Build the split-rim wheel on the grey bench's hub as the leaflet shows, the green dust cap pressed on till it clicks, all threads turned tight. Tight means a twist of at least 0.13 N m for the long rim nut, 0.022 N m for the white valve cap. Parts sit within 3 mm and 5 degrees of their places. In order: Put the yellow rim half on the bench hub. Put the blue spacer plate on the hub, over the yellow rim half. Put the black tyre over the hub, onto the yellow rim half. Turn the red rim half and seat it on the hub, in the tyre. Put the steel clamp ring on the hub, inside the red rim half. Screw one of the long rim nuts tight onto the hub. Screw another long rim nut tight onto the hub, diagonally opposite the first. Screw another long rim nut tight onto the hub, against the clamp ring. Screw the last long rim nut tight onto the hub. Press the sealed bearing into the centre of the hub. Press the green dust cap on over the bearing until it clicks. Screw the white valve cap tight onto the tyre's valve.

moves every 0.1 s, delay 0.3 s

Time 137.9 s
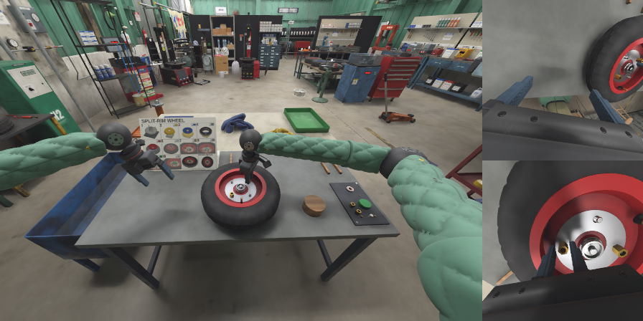C539 R510638381501600500467500406027e631583346 L420617360534594501594466498110e312566270

R501499500500440500500
R501499499500442500500
R501499499500442501500e498491503
R500498499500442500500
R501498499500441500500
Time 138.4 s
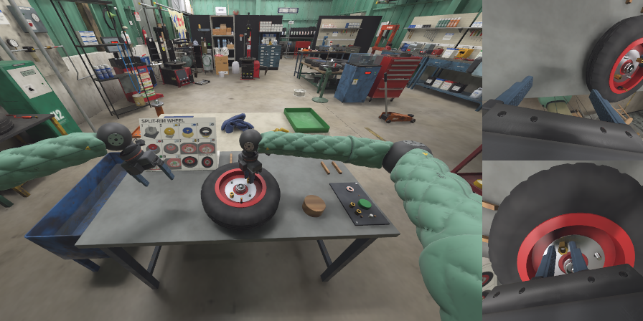C539 R510638382500600500564500423027e631578347 L420617360534594501594466498110e312566270

R501499498500441500500
R501499499500441500473
R501498499500455500500
R501498499500478500500
hold
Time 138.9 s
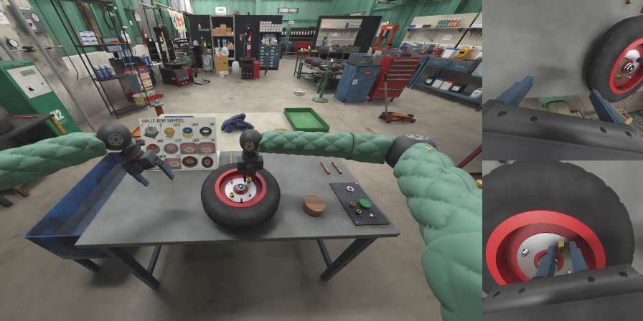C539 R510638381500600500599500515027e631573348 L420617360534594501594466498110e312566270

hold
hold
hold
R502499499500524500500
R502499499500547500500e497505501
R501499499500558500500
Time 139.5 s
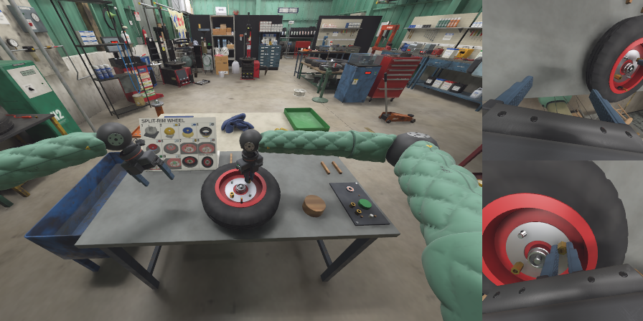C539 R510638381500600500585500553016e631572348 L420617360534594501594466498110e312566270

R501499499500559500500
R501498499500560500500
R501498499500559500500
R501498499500559500500
R501498499500559500500
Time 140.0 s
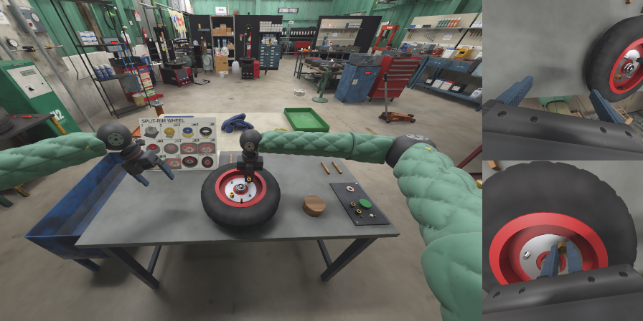C539 R510638381500600500599500485016e631574347 L420617360534594501594466498110e312566270

R501498499500559500500
R501498499500558500500e497509500
R501498500500558500500
R501498500500559500500
R501498500500559500500
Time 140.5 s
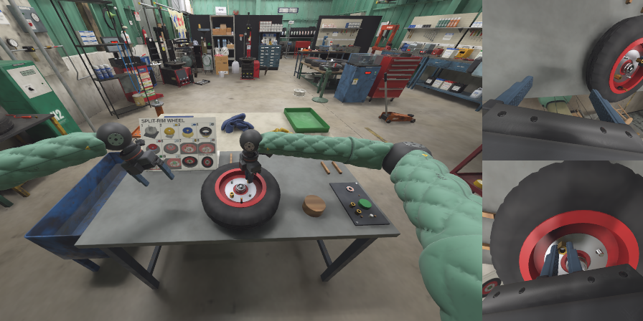C539 R510638381500600500536500407016e631580346 L420617360534594501594466498110e312566270

R501498500500558500500
R501498500500560500500
R501498500500558500500
R501498500500559500500e494511500
R501498500500560500500
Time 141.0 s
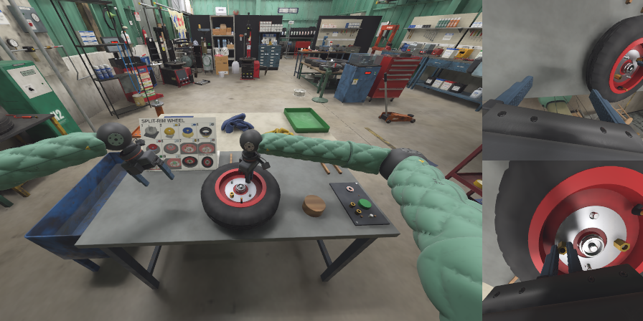C539 R510638381500600500438500421016e631585345 L420617360534594501594466498110e312566270

R501498500500560500500
R501498500500558500500
R501498500500559500500
R501498500500559500500
R501498500500560500500e494513499
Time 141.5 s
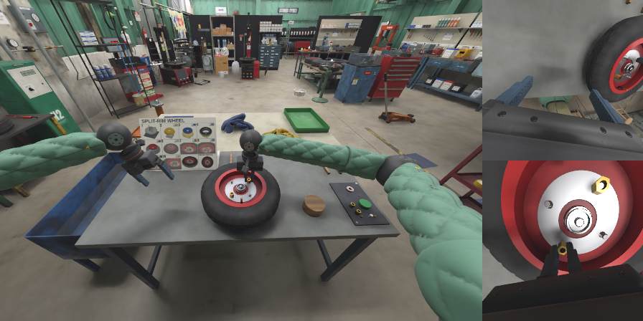C539 R510638381500600500401500513016e630591344 L420617360534594501594466498110e312566270

R502498500500559500500
R502498500500558500511
R502497500500540500500
R501498499500519500500
hold
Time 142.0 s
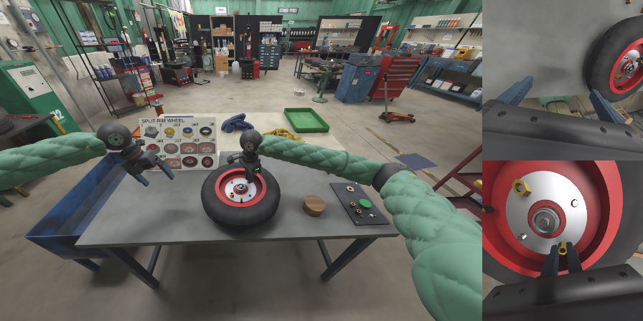C539 R510638381500600500461500592016e629598342 L420617360534594501594466498110e312566270

R500499499500498500500
R501499499500481500500
R501499499500459500500
R501499499500445500500
R501498499500442500500
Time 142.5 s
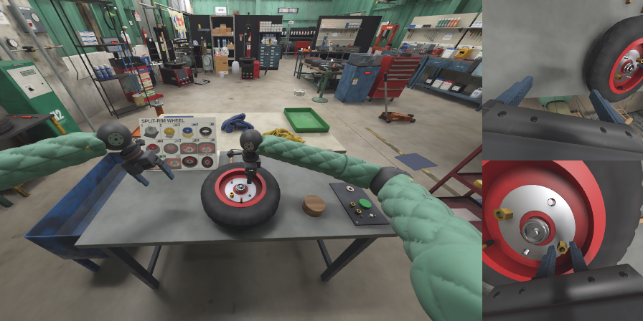C539 R510638381500600500495500600027e628601342 L420617360534594501594466498110e312566270

R501498499500442500500e501485505
R501498499500442500500
R501498499501440500500
R501499499500441501500
R501498499500441501500
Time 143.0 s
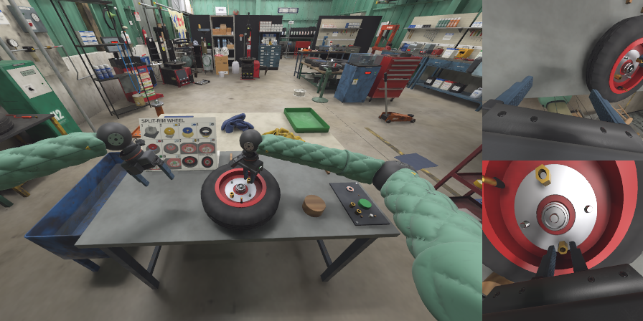C539 R510638381500600500420500560027e629595343 L420617360534594501594466498110e312566270

R501499499500442500500
R501499499500442500500e498487505
R501498500500441500500
R501498499500442500500
R501498499500441501500
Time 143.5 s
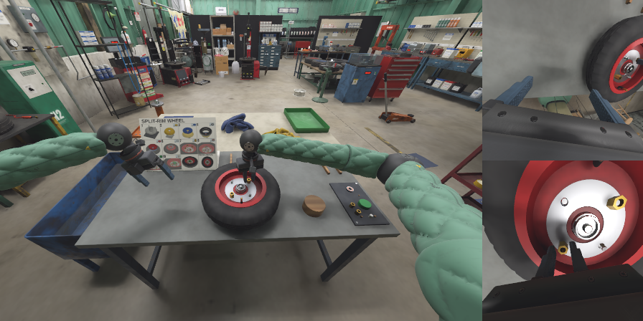C539 R510638381500600500408500462027e630588345 L420617360534594501594466498110e312566270

R501499499500441501500
R501498499500442500500
R500499499500441500500e497488505
R500499499500441500500
R501498499500441500500
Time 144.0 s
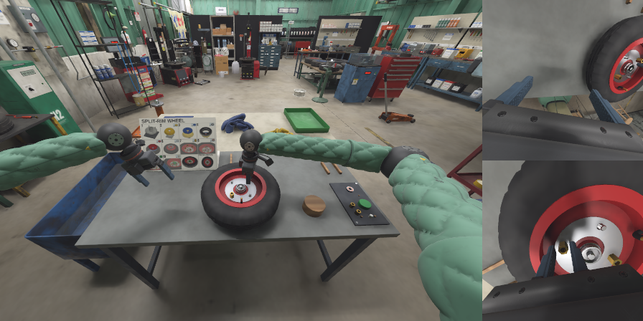C539 R510638382500600500487500401027e631582346 L420617360534594501594466498110e312566270

R501498498500441500500
R501498499500440501500
R501499499500440501500
R501499499500440500500
R501499499500442500500e496491504
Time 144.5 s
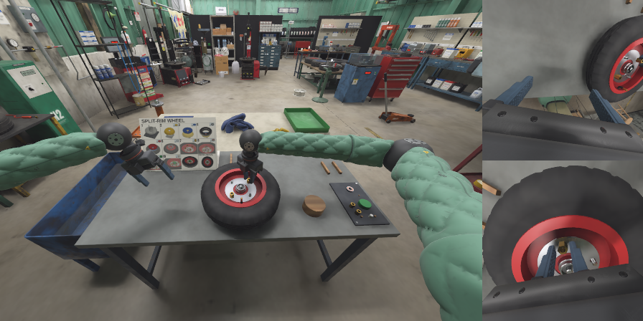C539 R510638381500600500578500437027e631576347 L420617360534594501594466498110e312566270

R501498500500442500473
R501498500500455500500
R501499499500479500500
hold
hold
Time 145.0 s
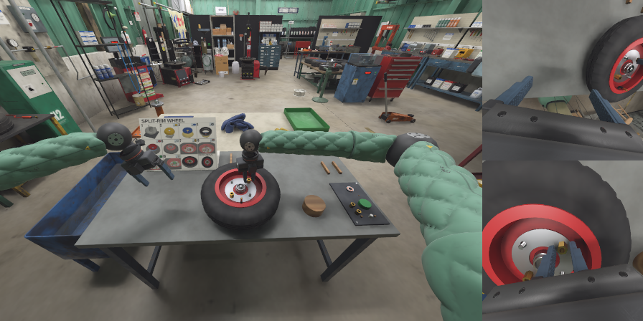C539 R510638381500600500593500537027e631572348 L420617360534594501594466498110e312566270

hold
hold
R502499499500523500500
R502499499500546500500
R502499499500559500500
R502499499500559500500
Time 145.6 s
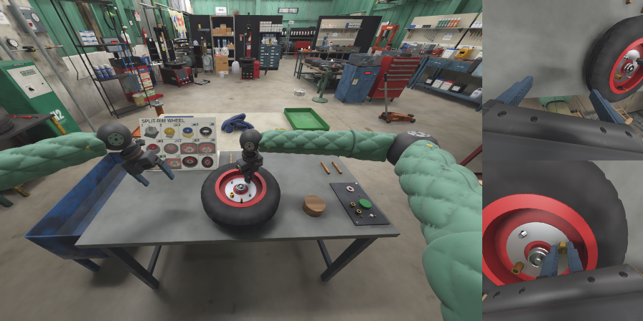C539 R510638381500600500585500553018e631571348 L420617360534594501594466498110e312566270

R501499499500559500500e495509501
R501499499500560500500
R501499499500559500500
R501499499500560500500
R501499499500559500500
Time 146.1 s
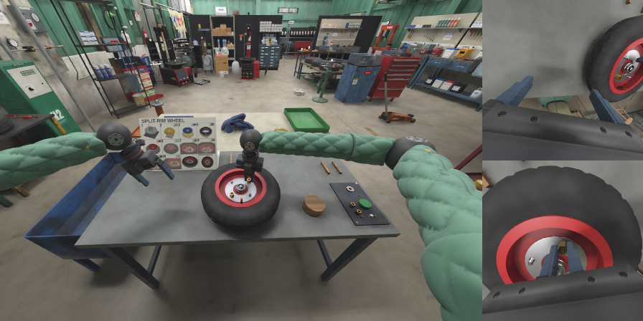C539 R510638381500600500594500465018e631575347 L420617360534594501594466498110e312566270

R501499499500558500500
R501499499500560500500e496511500
R501499499500560500500
R501499500500559500500
R501499500500558500500
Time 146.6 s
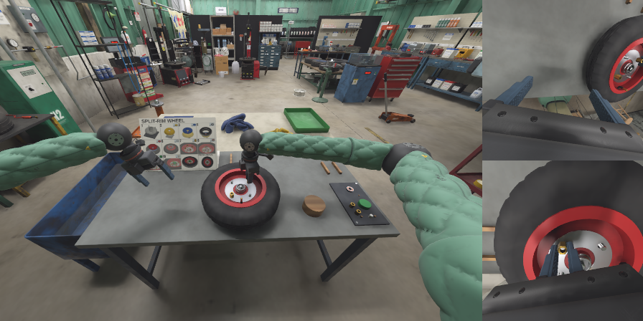C539 R510638381500600500518500402018e631581346 L420617360534594501594466498110e312566270

R501499500500559500500
R501499500501559500500e497511499
R501498500501559500500
R501498500501559500500
R501498500500560500500
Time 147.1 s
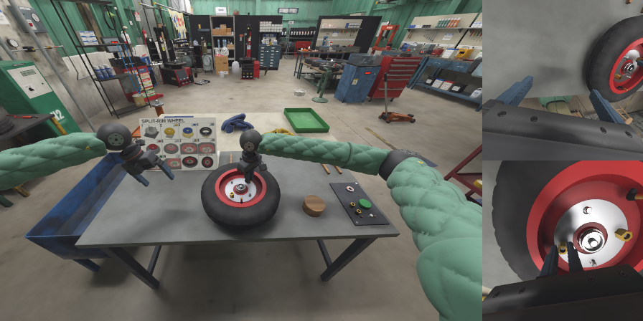C539 R510638381500600499424500435018e631586345 L420617360534594501594466498110e312566270

R501498500500559500500
R501498500500559500500
R501498500501560500500e494513499
R501498500501558500500
R501498499500559500500
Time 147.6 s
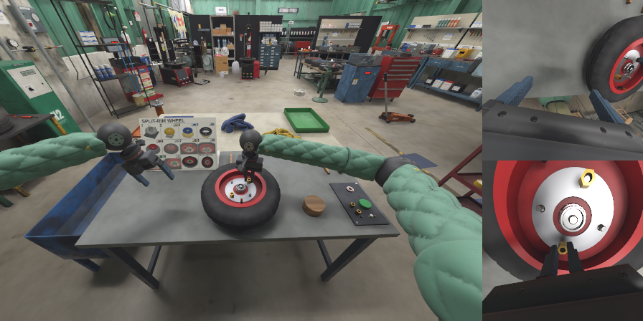C539 R510638381500600499405500532018e630593344 L420617360534594501594466498110e312566270

R501498499500558500511
R501498500500540500500
R501498500500518500500
hold
R501500498500499500500
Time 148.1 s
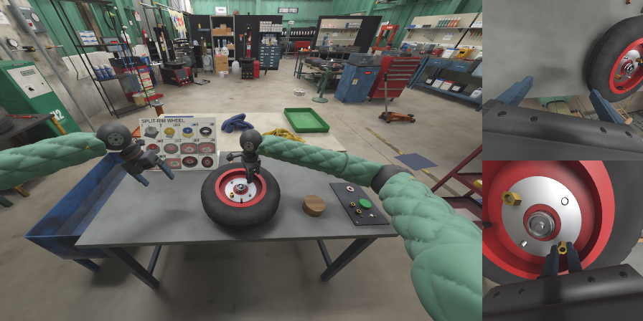C539 R510638381500600500480500598016e628600342 L420617360534594501594466498110e312566270

R501500498500481500500
R501499499500459500500e500488505
R501498499500445500500
R501498499500441501500
R501499499500442501500
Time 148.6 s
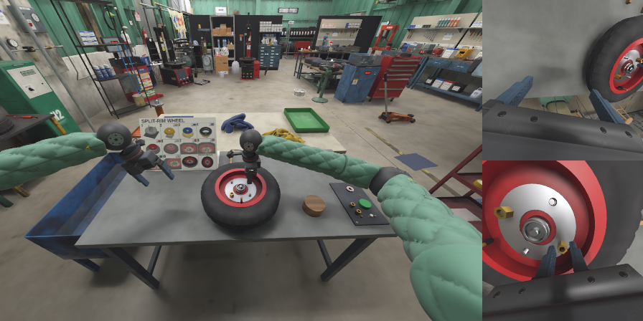C539 R510638381500600500487500599027e628601342 L420617360534594501594466498110e312566270

R501498500500441500500
R501498499501441500500e498485506
R501498499500441500500
R501498499500442500500
R501499499500442500500
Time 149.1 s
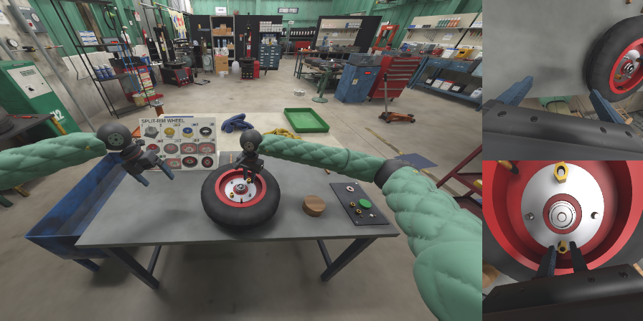C539 R510638381500600500409500542027e630593344 L420617360534594501594466498110e312566270

R501499499500442501500
R501499499500442501500
R501498499500441500500e499488504
R500498499500440500500
R501499499500442500500
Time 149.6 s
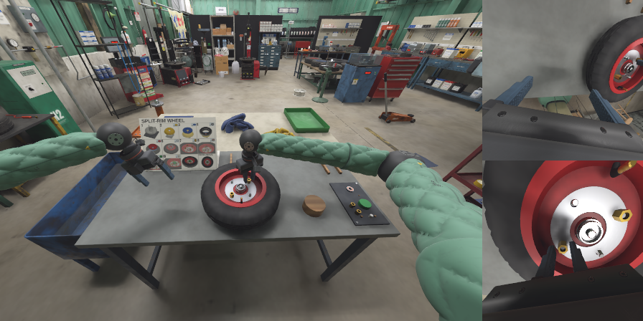C539 R510638381500600500418500443027e631586345 L420617360534594501594466498110e312566270

R501499499500441500500
R501499499500441500500
R500498499500441501500
R501498499500441500500e497490504
R501498499500441500500
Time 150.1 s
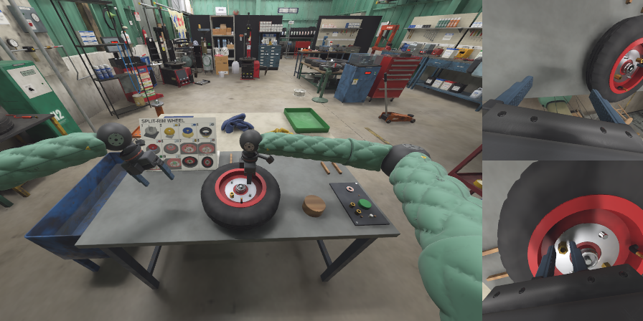C539 R510638381500600500507500400027e631581346 L420617360534594501594466498110e312566270

R501498499500441500500
R501499499500441500500
R501499499500441500500
R501499499500440500500e496490504
R501498499500441500473
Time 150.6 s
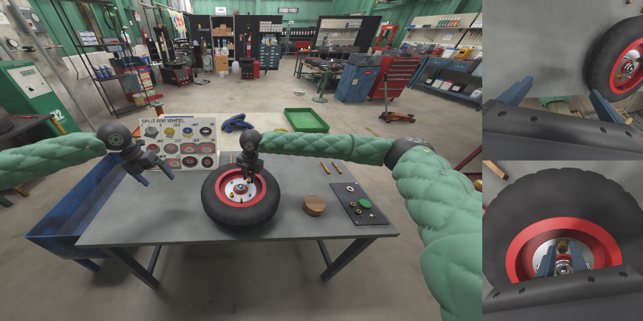C539 R510638381500600500590500456027e631575347 L420617360534594501594466498110e312566270

R501498500500456500500
R501499499500479500500
hold
R501499499500500500500
hold
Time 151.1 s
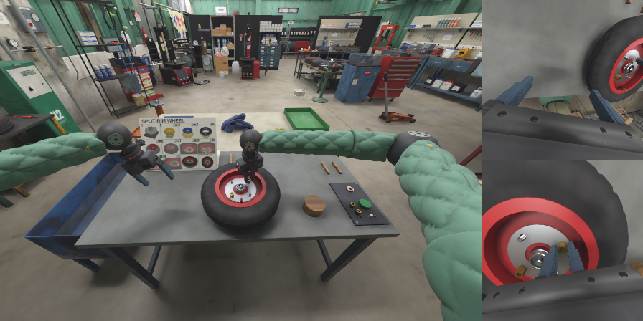C539 R510638381500600500587500549016e631571348 L420617360534594501594466498110e312566270

hold
hold
hold
R502499500500522500500
R502499500500545500500
R502499500500557500500
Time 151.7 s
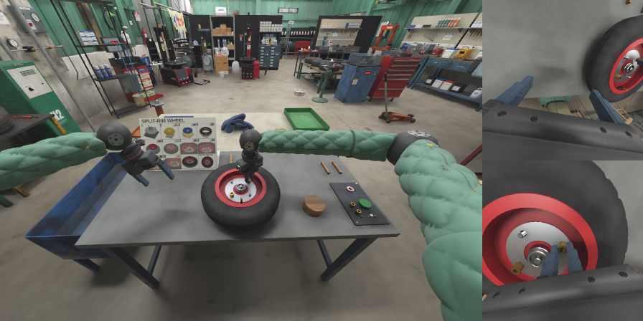C539 R510638381500600500585500553016e631571348 L420617360534594501594466498110e312566270

R501499499500556500500
R501499499500557500500
R501499499500557500500e498508500
R501499499500558500500
R501499500500558500500
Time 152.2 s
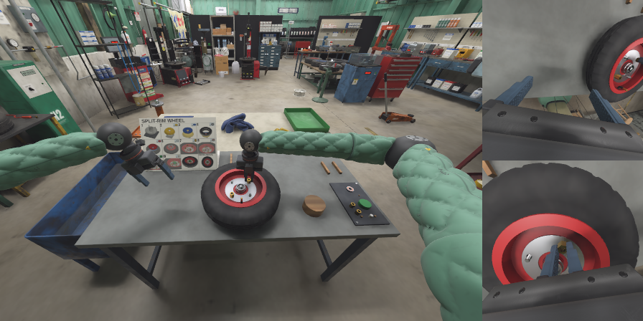C539 R510638381500600500597500478016e631574347 L420617360534594501594466498110e312566270

R501499500500557500500
R501499500500557500500
R501499500500558500500
R501498500500556500500
R501498500500557499500e497510500
